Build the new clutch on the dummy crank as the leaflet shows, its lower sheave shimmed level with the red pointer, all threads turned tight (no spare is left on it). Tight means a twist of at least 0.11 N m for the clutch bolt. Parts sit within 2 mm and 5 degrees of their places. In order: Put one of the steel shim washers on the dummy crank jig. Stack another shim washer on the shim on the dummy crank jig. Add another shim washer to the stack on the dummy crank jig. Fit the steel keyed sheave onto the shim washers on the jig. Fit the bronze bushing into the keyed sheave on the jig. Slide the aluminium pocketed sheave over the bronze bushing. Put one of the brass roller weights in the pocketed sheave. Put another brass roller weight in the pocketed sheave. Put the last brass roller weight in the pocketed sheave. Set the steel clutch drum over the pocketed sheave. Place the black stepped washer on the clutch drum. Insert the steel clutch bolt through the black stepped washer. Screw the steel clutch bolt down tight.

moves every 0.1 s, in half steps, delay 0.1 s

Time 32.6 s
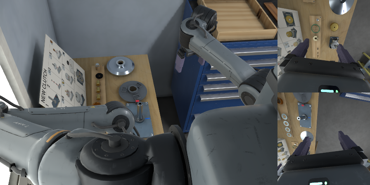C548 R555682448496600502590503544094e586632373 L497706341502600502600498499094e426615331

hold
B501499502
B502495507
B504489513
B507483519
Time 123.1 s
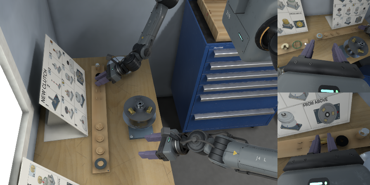C548 R454760498417555490488500599025e539671557 L511715378422557525531501595060e605630313

R516456482500486500500
R526452472500474500500
R536462462500466500500
R543470460501462498500
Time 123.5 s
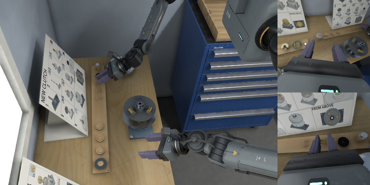C548 R459751492420555476471500596025e539664565 L511715378422557525531500595060e605630313

R544472458501462498500
R543474460500462500500
R543476460500462500500
R544476458500462500500
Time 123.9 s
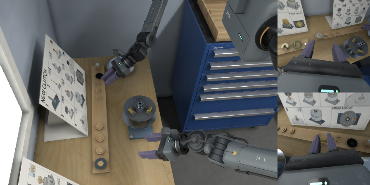C548 R468746484429555457448499585025e540658571 L511715378422557525531500595060e605630313

R543478460500462500500
R543478460501462498500e488470509
R545480461501462498500
R545480461500462500500
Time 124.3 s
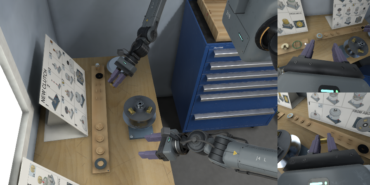C548 R478741475444556439426499567025e538653573 L511715378422557525531500595060e605630313

R548482461500462500500
R546480462501460498500
R546480462501460498500
R546482462501462498500
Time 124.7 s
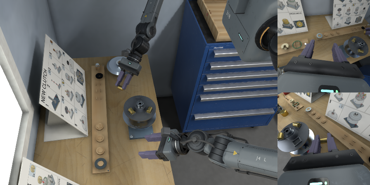C548 R488737467465556425409499542025e535648573 L511715378422557525531501595060e605630313

R548484464501462498500
R547486465500462500500
R547488465500462500500
R547492465501464498500e472482471
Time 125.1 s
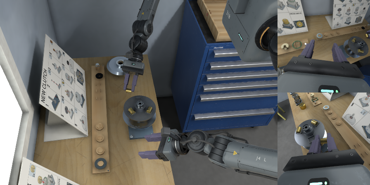C548 R500733458490557418401499511025e531645569 L511715378422557525531501595060e605630313

R544496468501466498500
R533506477500472500500
R522516484500482500500
R512510491500492500500
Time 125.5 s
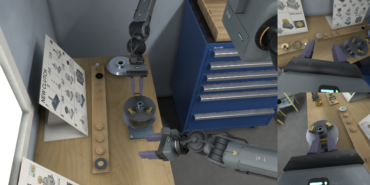C548 R507734453507557418400499491025e526644563 L511715378422557525531501595060e605630313

hold
R499500502
hold
hold
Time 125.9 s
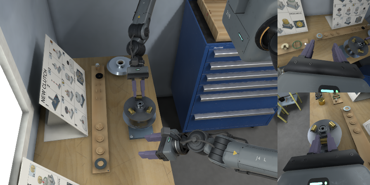C548 R508735453508557419401499489025e526644562 L511715378422557525531501595060e605630313

R500502500
R500504500
R500506500
R500508500
R500508500
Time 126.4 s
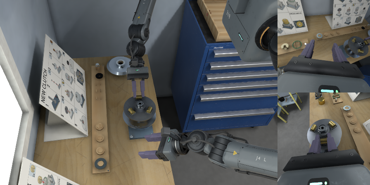C548 R508736453508558419401500490025e526645562 L511715378422557525531501595060e605630313

R500508500
R500506500
R500504500
hold
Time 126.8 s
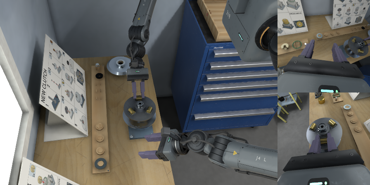C548 R508737453508557419401500489025e526646561 L511715378422557525531501595060e605630313

hold
R499502502500500500540
R499502502500498500540
R500502500500500500540
R500502500501500498540
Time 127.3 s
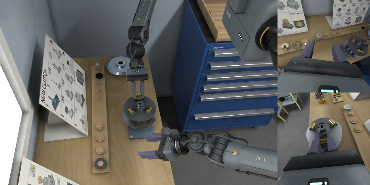C548 R508738453509557418401500489028e526646561 L511715378422557525531501595060e605630313

R502500501500500500538
R500498500
R500500500500500500500
hold
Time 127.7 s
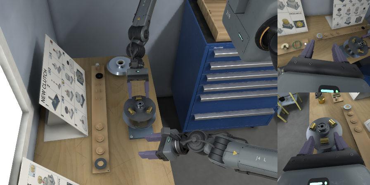C548 R508738453509557419401500489066e526646561 L511715378422557525531500595060e605630313

hold
hold
R498476496501506498493
R494454491501514498500
R489454484503524500500
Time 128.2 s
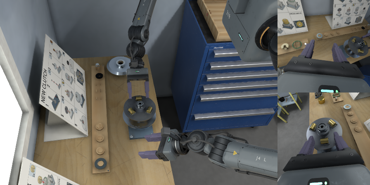C548 R508734452507558418400501492066e526644563 L511715378422557525531501595060e605629313

R490466480506532499500
R490476477504536498493
R487484477504536498500
R487488477504536498493
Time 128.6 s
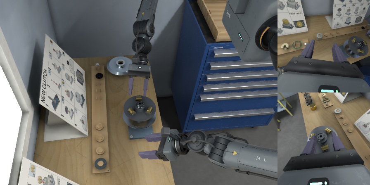C548 R505727448488560421401502516052e528644565 L511715378422557525531501595060e605630313

R487492477504536498500e493512482
R489496479504536498492
R489496479506536499500
R489498479506534499500
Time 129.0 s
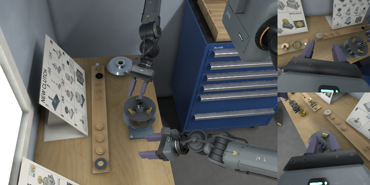C548 R502726442466564431411502546037e526648560 L511715378422557525531501595060e605630313

R490500480504534498500
R489504482504536498500
R489508482504536498500
R489518482504536498500
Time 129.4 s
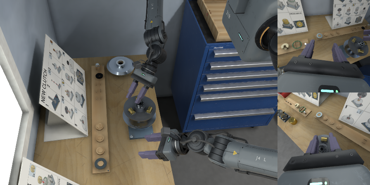C548 R500726438450566444426502568037e525654552 L511715378422557525531501595060e605630313

R492528484506532499500
R496536489506522499500
R498534493503514500500
R498522499
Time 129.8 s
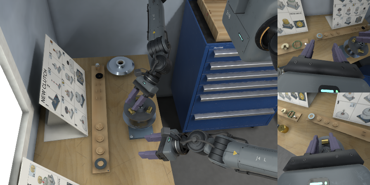C548 R498732435442568455439500579037e525661543 L511715378422557525531501595060e605630313

R500508500
hold
hold
R500508500
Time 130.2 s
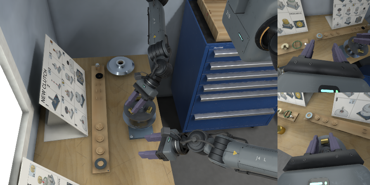C548 R498734435441568457440500580037e525661542 L511715378422557525531501595060e605630313

R500516500
R500516500
R500512500
R500508500
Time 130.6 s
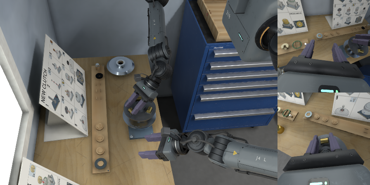C548 R498737435441568457440500580037e525662541 L511715378422557525531501595060e605630313

hold
hold
hold
R500500500500500500493
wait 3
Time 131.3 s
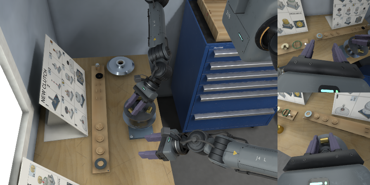C548 R498738435441568457440500580037e525662541 L511715378422557525531501595060e605630313

hold
R500500500500500500493
hold
R500500500500500500493
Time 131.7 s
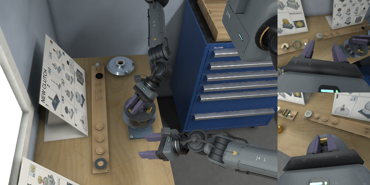C548 R498738435441568456440500580026e525662541 L511715378422557525531501595060e605630313

hold
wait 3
R498500499
hold
R498500499
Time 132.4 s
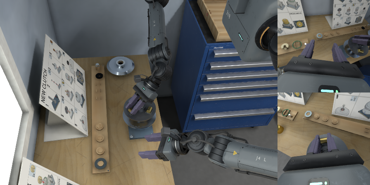C548 R498738435441568457440500580025e525662541 L511715378422557525531501595060e605630313

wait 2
R500500500500500500540
R500500500500500500540
R500500500500500500540
R500500500500500500537
hold
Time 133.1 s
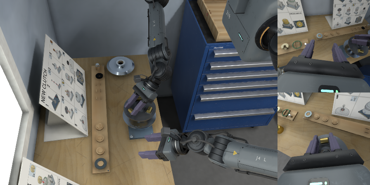C548 R498738435441568457440500580051e525662541 L511715378422557525531501595060e605630313

hold
hold
hold
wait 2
R500472507
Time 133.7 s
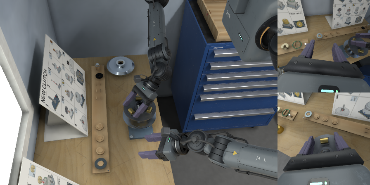C548 R498738435441568457440500580066e525662541 L511715378422557525531501595060e605630313

R497446520500504500500
R490442550499510502500
R485454579499514502500
R483474598498518503500e514462574
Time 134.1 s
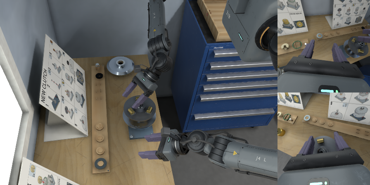C548 R496726448437567461447500585066e527657552 L511715378422557525531500595060e605630313

R483496605499520504500
R481510607499520504500
R483518608500518503500
R481524607499518504500
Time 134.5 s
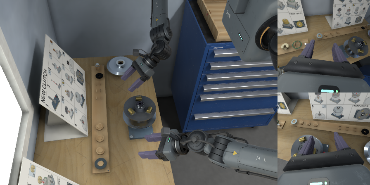C548 R492728469431566469458499591066e532650567 L511715378422557525531500595060e605629313

R483528605499520504500
R483530605498520503500
R483532605499518502500
R484532603500518503500
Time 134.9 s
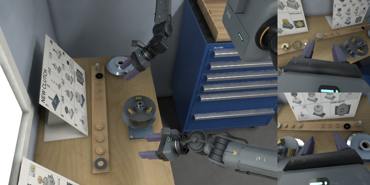C548 R489734492426564478472500596066e539648577 L511715378422557525531500595060e605629313

R484532603499520504500e545508537
R484532603499518504500
R486532605499518504500
R484532603499520504500
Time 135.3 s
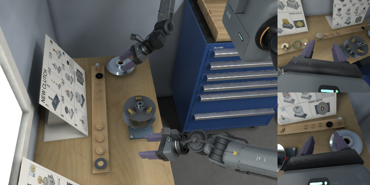C548 R485742518421561490488500599066e548649584 L511715378422557525531500595060e605629313

R486530597499518502500
R489524577499514502500
R492514554500510503500
R496508525
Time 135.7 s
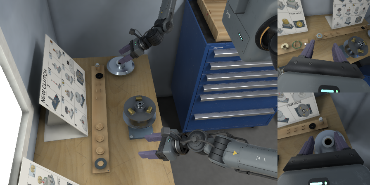C548 R483746533420560497496500600066e553648587 L511715378422557525531500595060e605629313

hold
hold
hold
hold
R491524498
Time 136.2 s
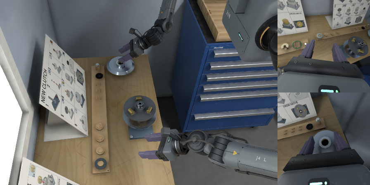C548 R483747533420560498497500600066e553648587 L511715378422557525531501595060e605630313

R485546496e478524473
R489548494e478524473
R496536499
R502522501
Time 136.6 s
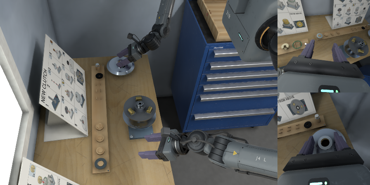C548 R480756533420560497497500600066e549654582 L511715378422557525531501595060e605630313

hold
hold
R500498500
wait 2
R500500500500500500493
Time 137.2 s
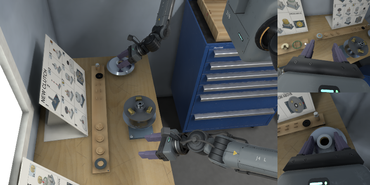C548 R480757533420560498497500600066e549654582 L511715378422557525531501595060e605630313

hold
hold
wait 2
R500500500500500500493
hold
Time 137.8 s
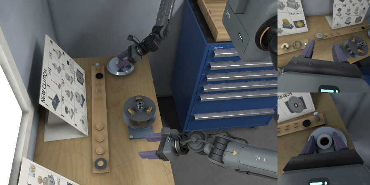C548 R480757533420560498497500600052e549654582 L511715378422557525531501595060e605630313

R500500500500500500493
hold
hold
hold
R500500500500500500493
R500500500500500500504
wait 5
R504476485500496500500
